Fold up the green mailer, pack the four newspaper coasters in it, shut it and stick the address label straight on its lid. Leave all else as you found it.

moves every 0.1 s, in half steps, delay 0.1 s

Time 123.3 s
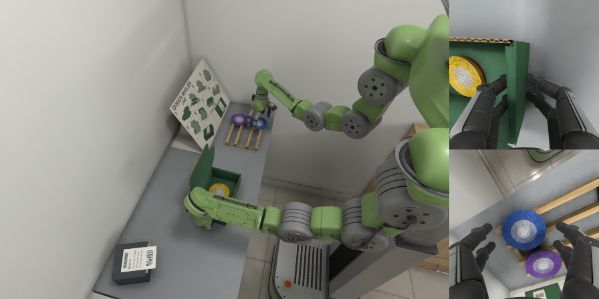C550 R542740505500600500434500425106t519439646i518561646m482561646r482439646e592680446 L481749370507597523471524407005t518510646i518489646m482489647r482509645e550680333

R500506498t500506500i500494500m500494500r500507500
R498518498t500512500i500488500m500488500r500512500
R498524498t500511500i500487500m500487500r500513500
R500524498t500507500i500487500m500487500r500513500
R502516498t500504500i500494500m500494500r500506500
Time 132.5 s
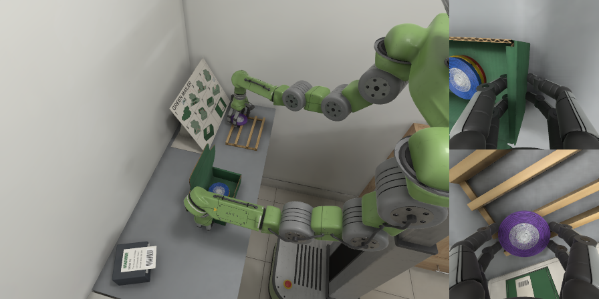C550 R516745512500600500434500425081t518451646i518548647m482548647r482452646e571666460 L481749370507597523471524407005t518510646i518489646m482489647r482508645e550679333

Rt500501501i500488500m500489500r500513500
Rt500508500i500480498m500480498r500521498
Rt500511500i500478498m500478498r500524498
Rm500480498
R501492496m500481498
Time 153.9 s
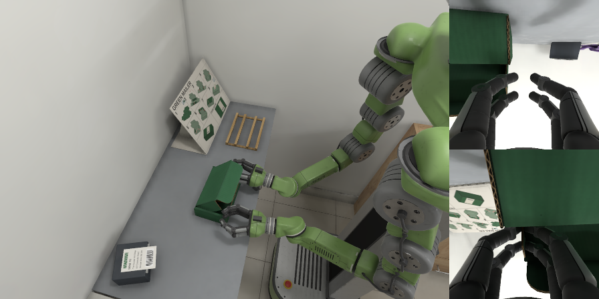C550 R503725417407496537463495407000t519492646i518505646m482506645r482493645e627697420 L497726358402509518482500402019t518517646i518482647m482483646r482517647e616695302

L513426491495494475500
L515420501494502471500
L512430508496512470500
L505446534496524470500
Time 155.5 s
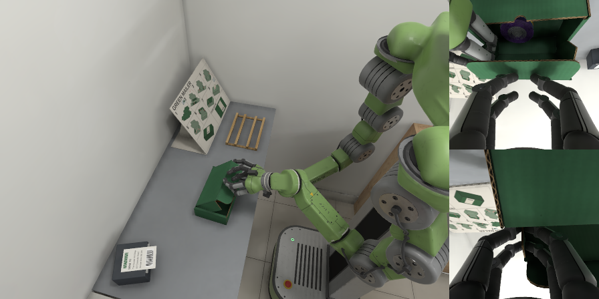C550 R504725417407496537463495407000t519492646i518505646m482506645r482493645e627697420 L503708390422550537457500410019t518517646i518483647m482483646r482517647e601692310

hold
R500504500t500514493i500482490m500480489r500518491 Lt501500501
Rt500504498i500495498m500494498r500506498
R500504502t500499500i500501500m500501500r500499500
R502504502t500499500i500501500m500501500r500499500
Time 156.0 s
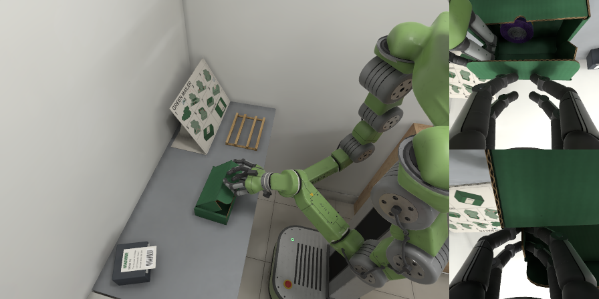C550 R504725417407496537463495407000t519492646i518506646m482507646r482493646e627697420 L503708390422550537457500410018t518517647i518483647m482483646r482517647e601692310

R506504501499500496500t500499500i500502500m500501500r500498500
R514504499501500496500t500499500i500502500m500501500r500498500 Lt500501501
R532504496505500493500t500494499i500508500m500506499r500494500
R545504491504500491500t500489499i500512500m500513499r500489500 Lt500502500
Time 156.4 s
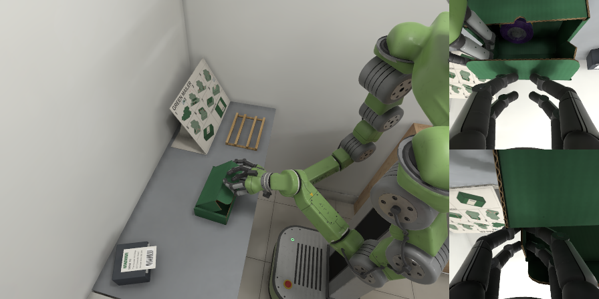C550 R505726417407498537463497407003t518489647i518508646m482510646r482491646e628697421 L503709390422550537457500410018t519516647i518483647m482483646r482517647e601692310

R549502492500502492500t500491500i500511501m500514500r500490501
R547498501498506492500i500508501m500508501
R540496525496512493500m500502501
R532492547494516491500i500502500
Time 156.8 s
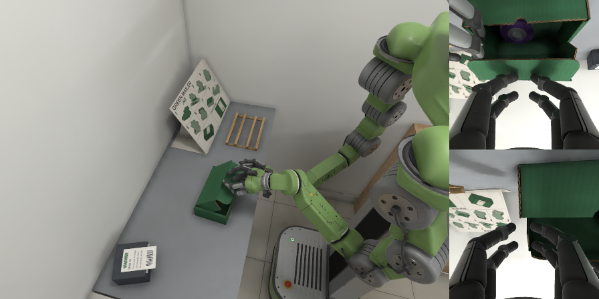C550 R515727416408504539461500408024t518479646i518519647m482522646r482480647e635695426 L503709390422550537457500410019t518518647i518483647m482483646r482517647e601692310

R520478547492518483500r500499500
R510464537489518474500
R498438529478514462500
R489418525470508451500
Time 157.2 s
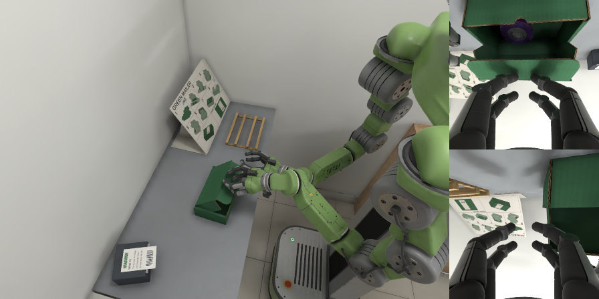C550 R520723425415518549450501413026t518479646i518521647m482521646r482479647e640692428 L503709390422550537457500410019t518518647i518483647m482483646r482517647e601692310

R477416519464502444500
R468432513464498442500
R442456495468492443500
R414478479470490445500
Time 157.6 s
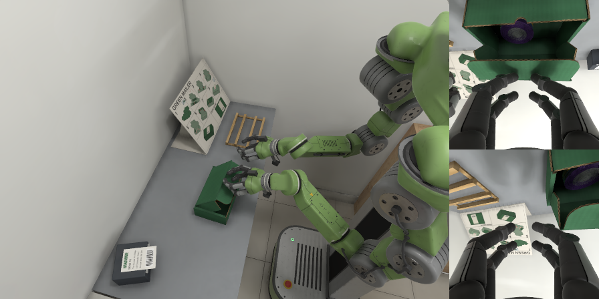C550 R516708430432560542448500415026t518479646i518521647m482521646r482479647e632687419 L503709390422550537457500410019t518518647i518483647m482483646r482517647e601692310

R394488462471490449500
R388490449474490454500 Lt501500501
R398494441477488458500
R416502437480488461500
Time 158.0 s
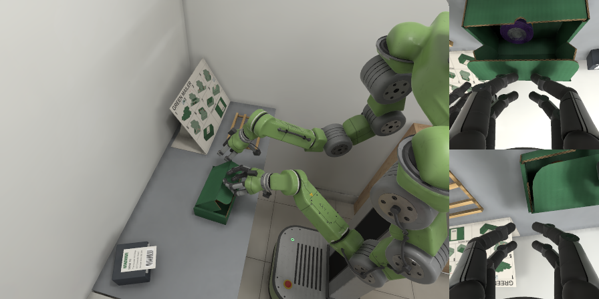C550 R496706422457588523454501411026t518479646i518521647m482521646r482479647e594679414 L502709390422550537457500410019t519518647i518483647m482483646r482517647e601692310

R431522432483488465500
R441546428485486466500
R455560440487488474500 Lt499500500
R473562457491492484500 L502500500t499500499
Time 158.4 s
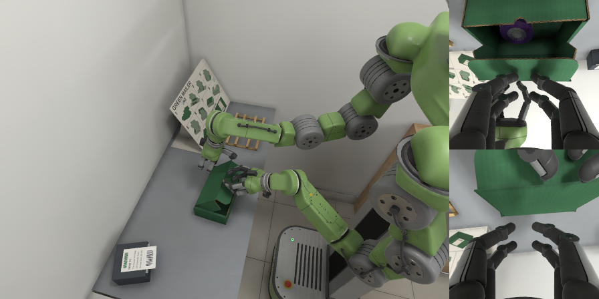C550 R481709409479597510462501408026t518479646i518521647m482521647r482479647e566664410 L502709390422550537457500410019t519517647i518483647m482483646r482517647e601692310

R489554476494494493500 L506504499503500505500
R498542490 L514508497504500511500
R505532497 L520516496508502517500
R510522498 L520522496511502524500
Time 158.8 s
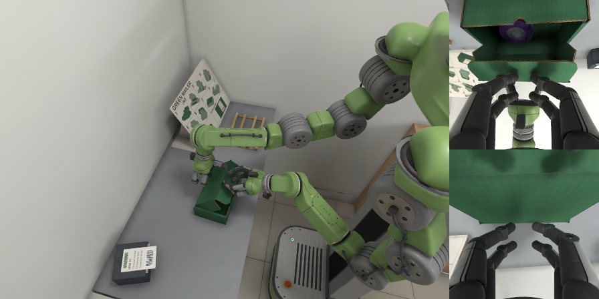C550 R476722401491600503468500405026t518479646i518521647m482521647r482479647e558662409 L503710389420547538458500409019t518517646i518483647m482483646r482517647e602692307

R512514498 L517530494514500530500
R516510497 L515538495517500533500
R518508496 L512538498517502531500t501501501
R514508497 L507528503511502522500
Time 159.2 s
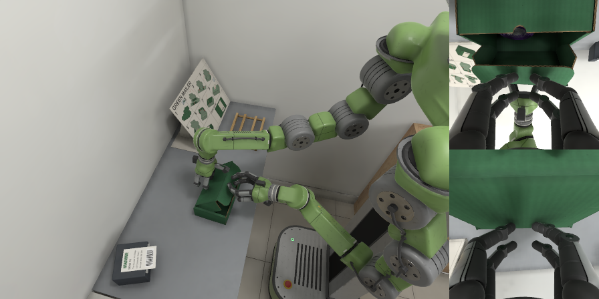C550 R477725401490599503468500405026t518479646i518521646m482521647r482479647e560665409 L506714388413529540458500409018t518516646i518483647m482483646r482517647e606693300

L501518504507502515500t501502501
L497514505506500511500
R506506499 L495516503506500509500
Ri500502501 L493514504504500509500
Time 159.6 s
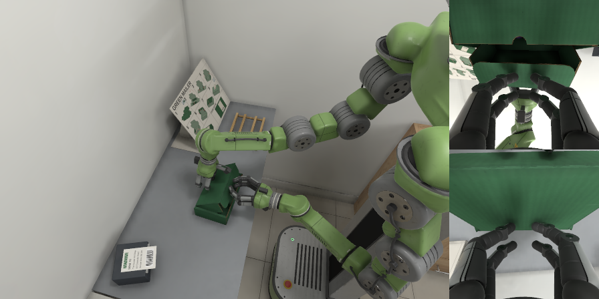C550 R479725400490599503468499405026t518479646i518520646m482521647r482479647e562665409 L506719388410512543457500410019t519518647i518483647m482483646r482517647e606695300

R506504499 L495514503504500507500
R506506499 L496514503504502507500
R508508498 L500516502503502505500
R510508498t500500501 L504518501503500505500
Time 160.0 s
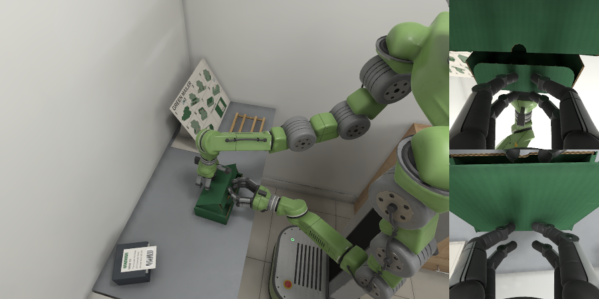C550 R479726400490599503468499405025t518479646i518520646m482521647r482479647e562666409 L505722389410505543457500410019t519517647i518483647m482483646r482517647e605696302

R510510498i500503501 L504516501
R512512498 L504516499t500501501
R512516498 L502514500r500501500
R512518498 L500510502500500498500
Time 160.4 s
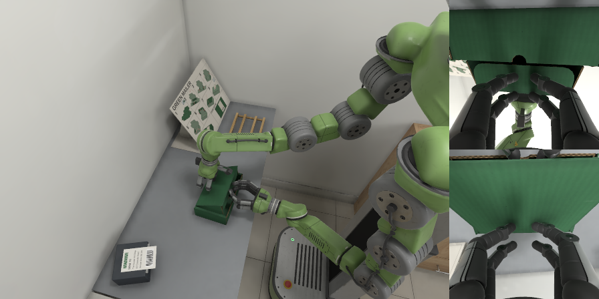C550 R480727400490599503468499405025t518479647i518521646m482521647r482479647e563666409 L506726388410502543457500410018t519517646i518483647m482483646r482516646e604697302

R514522497t501500500 L504504501
R513524495 L510500500r500502501
R515526495i500503501 L516494497t499502500
R514526497 L521492494
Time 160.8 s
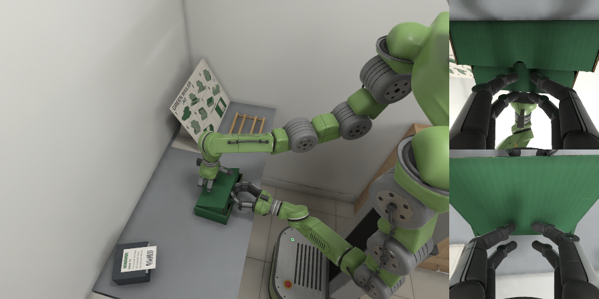C550 R481728399489599503468500405025t518479647i518521646m482521647r482479647e564667408 L508728388410503543457500410018t519517647i518483647m482483646r482516646e604697301

R512526498 L523488491
R508522498t501499500 L523488485
R506522499 L523488481t500499500
R506522499 L519488482
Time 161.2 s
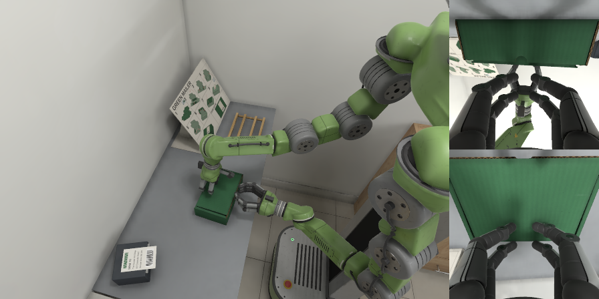C550 R482732399490599503468500405026t518480647i518521646m482521647r482479647e564669408 L513726385410503543457500410020t518518647i518483647m482483646r482517647e605695297

R506520499 L512490487
Rt500499501i500503502
Rt500499501
hold
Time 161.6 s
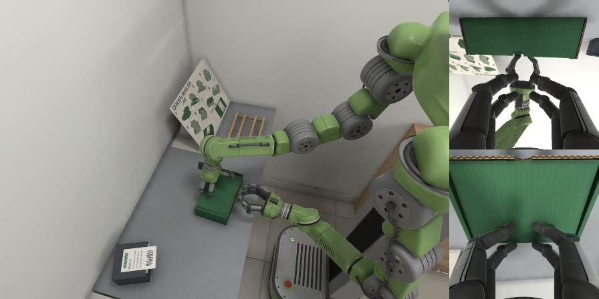C550 R482732399490599503468500405026t519479646i518521646m482521647r482479647e564669408 L515724383410503543457500410019t518517647i518483647m482483646r482518647e607694293

Rt500499501
hold
hold
Ri500504502 L498500502
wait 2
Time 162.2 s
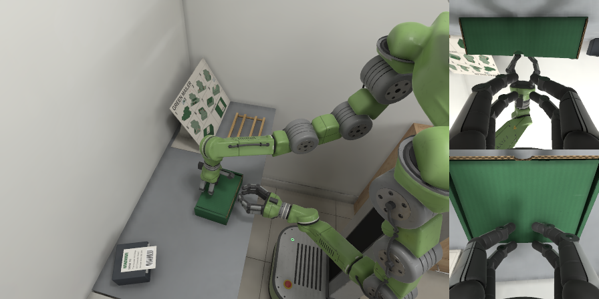C550 R482732399490599503468500405026t519479646i518521646m482521647r482479647e564669408 L515724383410503543457500410019t518517647i518483647m482483646r482518647e607694294

hold
R506508501t500495501i500508502m500503500r500497500 L498492500531490471500t500506500i500495500m500494500r500505500
R506496501i500509502 L495484503562480445500t500511500i500489500m500489500r500511500
R507478507t500494501i500510502r500497500 L491482506573476436500t500511500i500489500m500489500r500511500
R508456517500500498500t500498500 L489484504570476441500
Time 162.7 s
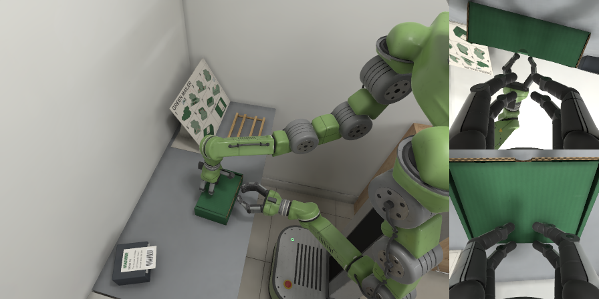C550 R482732399491600503468500405032t519476647i518524647m482523647r482477647e564669408 L514723383408512538466529410028t518523647i518478647m482478646r482522647e605694293

R517434543499500494500t500501500i500499499 L489484504561478451500
R526424570498502490500t500502499i500495498 L487486505552478463500
R528428578496500489500 L480490502540476478500e493516524
R523440571496500489500 L471496496533474489500
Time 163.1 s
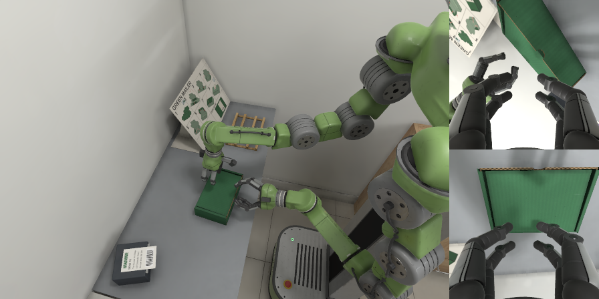C550 R486720408494600502468500405037t519475647i518528647m482524647r482476647e566665412 L511720384410529533500574433042t518529647i518471647m482471646r482529647e605694297

R515464546498500490500 L456498482529472494500
R506484519 L443496471528472496500
L430496457526472497500
L420496447526472497500
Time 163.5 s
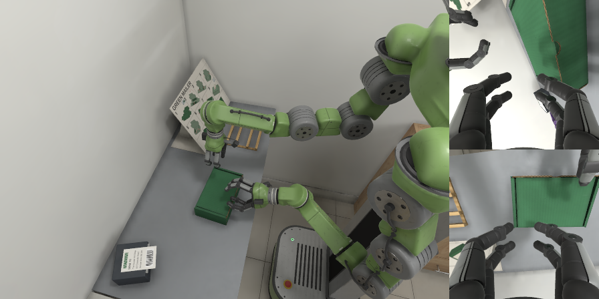C550 R489711418500600500468500405033t519475646i518525646m482524647r482476647e565661417 L501720380407529521516587453043t518529647i518471647m482471646r482529647e603697303

L412496440526472497500
L408496437526472497500
L405496436524472497500
L405496436520474498500
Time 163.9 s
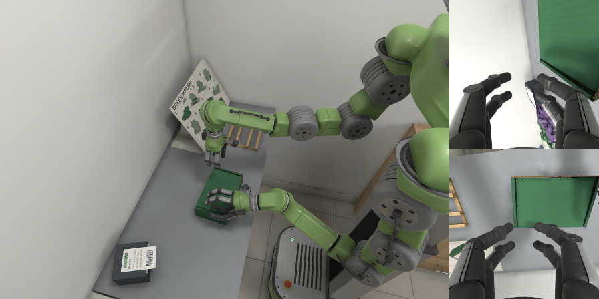C550 R489711418500600500468500405033t519475646i518525646m482524647r482476647e565661417 L485719369405528509525593473043t518529647i518471647m482471646r482529647e601699313

L412496436518478498500
L418496439516480499500
L430496447514482499500
L442496455510486498500
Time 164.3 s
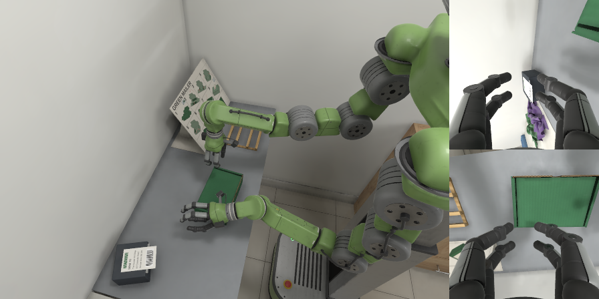C550 R489712418500600500468500405033t519475646i518525646m482524647r482476647e565661417 L464719355405530497530595493043t518529647i518471647m482471646r482529647e591700321

L459498468506490499500
L474498481504494499500
L490498492
L500496498
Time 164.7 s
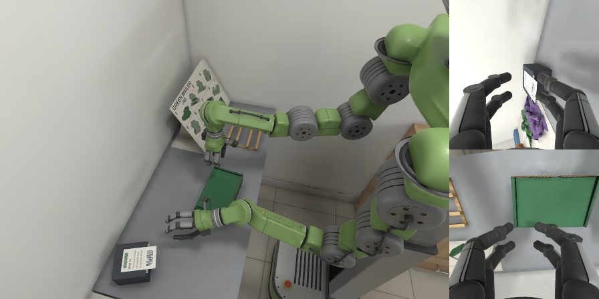C550 R489712418500600500468500405033t519475646i518525646m482524647r482476647e565661417 L452719346405531490531595503043t518529647i518471647m482471646r482529647e583699324

L502498500
hold
B500501500
B500509500
